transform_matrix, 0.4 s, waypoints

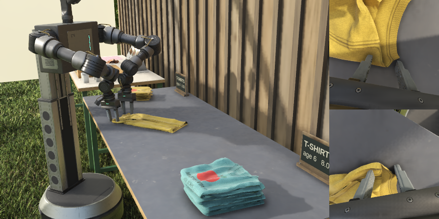R 363 -45 16, 9 10 -99, -99 9 -8, 44. L 366 98 16, 8 -11 -99, -99 7 -9, 50. Base. Camera 1566 -1663 673, -45 84 -29, 89 46 -3
right matrix: -0.077 -0.993 0.092 0.363 -0.992 0.086 0.096 -0.045 -0.103 -0.084 -0.991 0.016; gripper: 0.044
left matrix: -0.084 -0.993 0.080 0.366 -0.991 0.075 -0.108 0.098 0.102 -0.089 -0.991 0.016; gripper: 0.050
base: 0.000 0.000 0.000

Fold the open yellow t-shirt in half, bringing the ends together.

right matrix: -0.078 -0.993 0.093 0.370 -0.992 0.087 0.096 -0.047 -0.103 -0.085 -0.991 0.015; gripper: 0.024
left matrix: -0.083 -0.993 0.081 0.373 -0.991 0.074 -0.109 0.098 0.102 -0.090 -0.991 0.015; gripper: 0.027
